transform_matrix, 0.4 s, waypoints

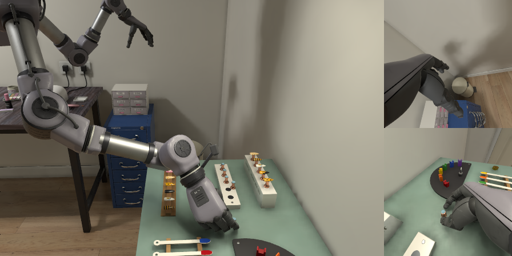R 403 -716 820, 58 -7 -81, -31 -94 -14, 11, tips 15 28 125, 22 65 126, 5 44 74, -11 40 66, -27 38 59. L 523 215 1116, 0 0 -100, -100 0 0, 96, tips 15 12 123, 26 -105 124, 5 -106 125, -16 -106 122, -40 -102 103. Base. Camera 36 -1140 1331, 46 78 -42, 87 -50 2
right matrix: 0.755 -0.310 0.577 0.403 -0.331 -0.941 -0.072 -0.716 0.565 -0.137 -0.813 0.820; gripper: 0.011; thumb: 0.015 0.028 0.125; index: 0.022 0.065 0.126; middle: 0.005 0.044 0.074; ring: -0.011 0.040 0.066; little: -0.027 0.038 0.059
left matrix: 0.000 -1.000 0.000 0.523 -1.000 0.000 0.001 0.215 -0.001 0.000 -1.000 1.116; gripper: 0.096; thumb: 0.015 0.012 0.123; index: 0.026 -0.105 0.124; middle: 0.005 -0.106 0.125; ring: -0.016 -0.106 0.122; little: -0.040 -0.102 0.103
base: 0.000 0.000 0.000

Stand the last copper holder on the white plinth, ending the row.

right matrix: 0.755 -0.313 0.576 0.405 -0.332 -0.940 -0.075 -0.716 0.565 -0.135 -0.814 0.817; gripper: 0.009; thumb: 0.015 0.031 0.125; index: 0.022 0.063 0.126; ring: -0.012 0.040 0.066; little: -0.027 0.038 0.060
left matrix: 0.000 -1.000 -0.001 0.523 -1.000 0.000 0.000 0.215 0.000 0.001 -1.000 1.115
